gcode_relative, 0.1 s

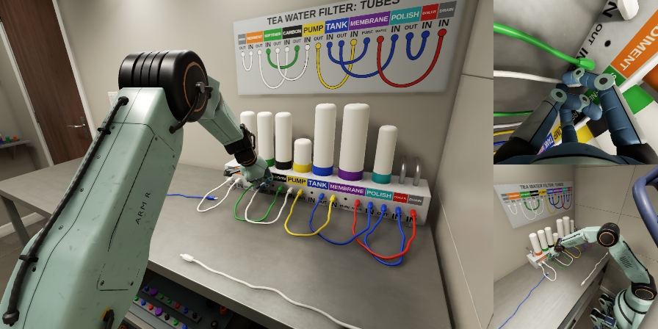R 661 128 50, 58 0 -81, 81 1 58, 31, tips 0 29 102, 9 -19 134, -8 -19 134. Base. Camera -52 -248 430, 80 49 -35, 50 -86 -6

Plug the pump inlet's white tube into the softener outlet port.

G91 G1 X-5.0 Y0.5 Z0.0 A0.0 B0.0 C0.0 S14.5
